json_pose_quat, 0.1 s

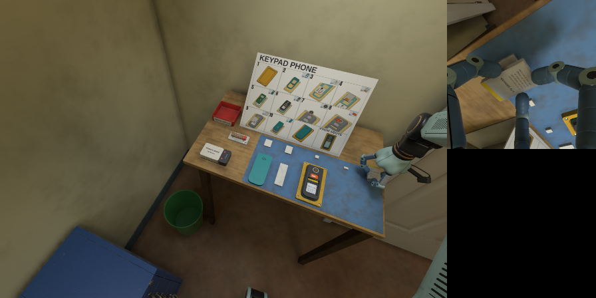R 551 -138 37, 1 0 -100, -46 89 -1, 38, tips 0 -34 136, 18 11 132, -21 14 133. Base. Camera 41 235 694, 54 20 -82, 35 -94 0
{"arm": {"position": [0.551, -0.138, 0.037], "rotation": [0.005, -0.235, 0.972, -0.002], "gripper": 0.038, "thumb": [0.000, -0.034, 0.136], "index": [0.018, 0.011, 0.132], "middle": [-0.021, 0.014, 0.133]}, "base": [0.000, 0.000, 0.000]}

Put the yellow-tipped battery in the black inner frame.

{"arm": {"position": [0.530, -0.105, 0.050], "rotation": [0.004, -0.236, 0.972, -0.001], "gripper": 0.023, "thumb": [0.000, -0.029, 0.134], "index": [0.015, 0.009, 0.131], "middle": [-0.016, 0.010, 0.130]}}
